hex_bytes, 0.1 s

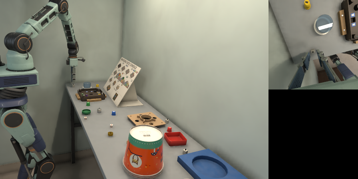R -464 481 1630, 1 100 -1, 41 -1 -91, 30. Base. Camera 543, 2 31 95, 100 -7 0

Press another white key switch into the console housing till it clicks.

800800800800800800C7E800800800
